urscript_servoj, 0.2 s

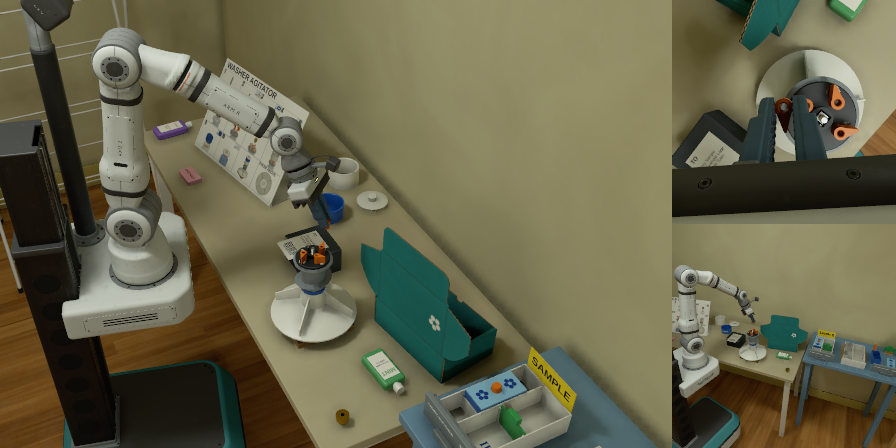R joints 14 -1 125 -12 34 27, 485 -131 290, 34 -20 -92, -53 -84 -1, 13. Torso joints 421. Base. Camera 197 -1514 1409, 17 76 -62, 98 -21 1
servoj([0.2397, -0.0116, 2.1787, -0.2087, 0.5972, 0.4771])
rq_move(226)
set_torso([0.421])
set_base([0.000, 0.000, 0.0000])

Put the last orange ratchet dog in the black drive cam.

servoj([0.2852, -0.0845, 2.3196, -0.1388, 0.5020, 0.2832])
rq_move(239)
